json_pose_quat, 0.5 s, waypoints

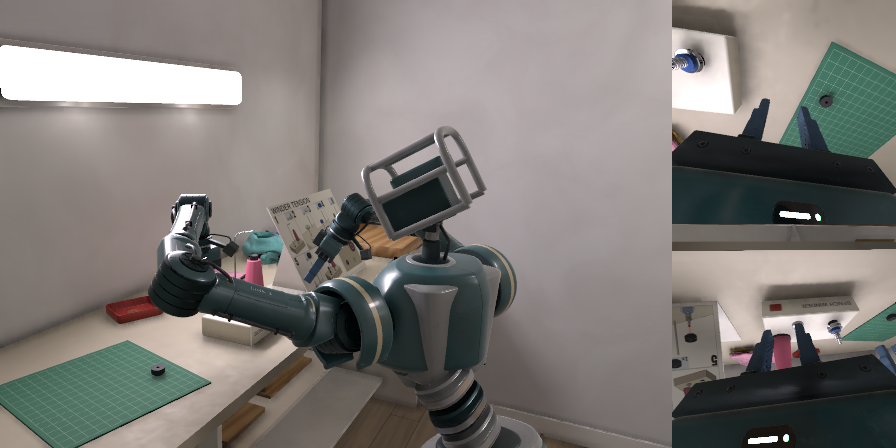R 367 44 133, 42 33 -85, -62 78 0, 31. L 370 356 127, 0 0 -100, -34 94 0, 40. Base. Camera -648 864 553, 73 -65 -21, -66 -75 3
{"right": {"position": [0.367, 0.044, 0.133], "rotation": [0.261, -0.317, 0.907, 0.089], "gripper": 0.031}, "left": {"position": [0.370, 0.356, 0.127], "rotation": [0.002, -0.170, 0.985, -0.002], "gripper": 0.040}, "base": [0.000, 0.000, 0.000]}

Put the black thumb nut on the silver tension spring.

{"left": {"position": [0.357, 0.428, 0.091], "rotation": [0.002, -0.171, 0.985, 0.000]}, "base": [0.000, 0.000, -0.001]}
